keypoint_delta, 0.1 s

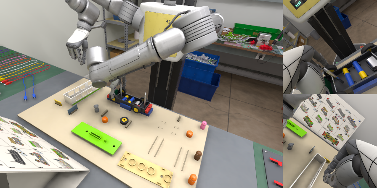R -271 321 677, 0 100 0, -47 0 -88, 0, tips 17 42 134, 19 55 136, 7 47 73, -11 45 65. L -86 433 600, 0 100 0, -41 0 -91, 55, tips 11 -3 134, 17 -100 136, 7 -48 68, -12 -46 60. Base. Camera 505, 4 59 80, 100 -6 0

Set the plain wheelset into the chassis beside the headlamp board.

R500500500t501503499i500496499m500500500r500499500 L501506500506500515493500487t500487501i500514501m500500500r500500500 B500500500
